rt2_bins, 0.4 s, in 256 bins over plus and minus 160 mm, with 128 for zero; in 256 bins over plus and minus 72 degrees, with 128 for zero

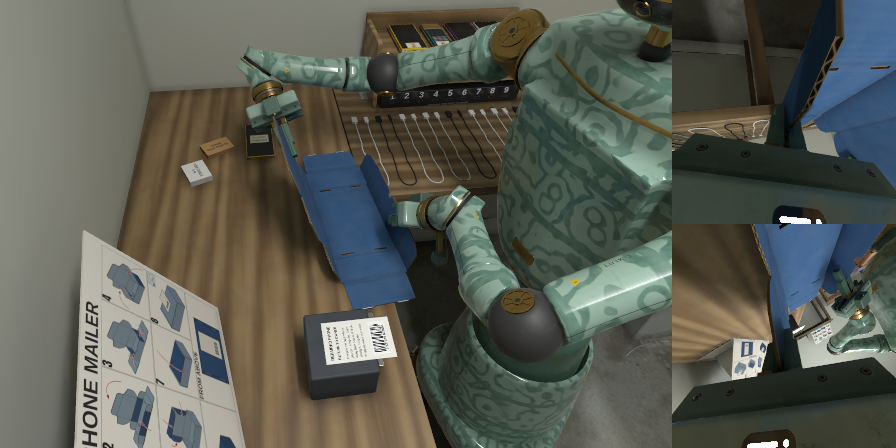R 497 -375 139, -8 82 -56, -95 11 30, 3. L 316 -205 36, 18 -69 -70, 93 -10 34, 3. Base. Camera 717 423 766, -27 -65 -71, -93 36 3

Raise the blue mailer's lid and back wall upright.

0 128 128 128 128 128 128 255 128 128 128 128 128 128 195 128 128 128
